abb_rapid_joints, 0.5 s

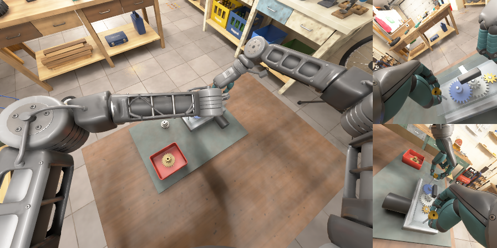R joints 101 42 -112 71 140 -71 -82, 590 -220 109, -1 -1 -100, -14 99 -1, 16, tips 15 31 124, 23 63 125, 6 62 124, -10 41 57. L joints 98 5 -101 92 65 -97 118, 515 -60 110, -1 -1 -100, -86 -51 1, 16, tips 15 -31 124, 23 -62 125, 6 -62 125, -10 -41 57. Torso joints 374. Base. Head -8 64. Camera 221 -9 597, 44 -6 -90, -13 -99 0
T_ROB_R: MoveAbsJ [100.7,42.0,-111.7,70.7,139.5,-71.4,-81.7], vmax, fine, tool0;
T_ROB_R: g_MoveTo 15.9;
T_ROB_R: Set_thumb [14.8,31.4,124.0];
T_ROB_R: Set_index [23.3,62.8,124.8];
T_ROB_R: Set_middle [6.0,61.8,124.0];
T_ROB_R: Set_ring [-9.9,41.4,57.3];
T_ROB_L: MoveAbsJ [97.6,4.7,-100.7,91.9,64.8,-96.7,117.5], vmax, fine, tool0;
T_ROB_L: g_MoveTo 16.0;
T_ROB_L: Set_thumb [15.4,-30.8,124.1];
T_ROB_L: Set_index [23.3,-61.8,125.0];
T_ROB_L: Set_middle [6.0,-61.9,124.7];
T_ROB_L: Set_ring [-9.7,-41.5,57.1];
Set_torso [374.0];
Set_base [0.0,0.0,0.0];
Set_head [-7.7,63.7];

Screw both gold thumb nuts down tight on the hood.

T_ROB_R: MoveAbsJ [116.7,51.3,-129.1,96.6,116.4,-35.6,-17.4], vmax, fine, tool0;
T_ROB_R: g_MoveTo 1.2;
T_ROB_R: Set_thumb [17.8,47.4,119.0];
T_ROB_R: Set_index [22.3,55.8,122.8];
T_ROB_R: Set_middle [6.3,57.1,121.9];
T_ROB_R: Set_ring [-9.8,41.5,56.9];
T_ROB_L: MoveAbsJ [97.8,20.5,-101.3,104.9,59.1,-65.7,74.6], vmax, fine, tool0;
T_ROB_L: g_MoveTo 0.8;
T_ROB_L: Set_thumb [15.9,-46.0,119.0];
T_ROB_L: Set_index [22.8,-55.1,122.9];
T_ROB_L: Set_middle [6.0,-56.9,122.6];
T_ROB_L: Set_ring [-10.8,-42.8,55.8];
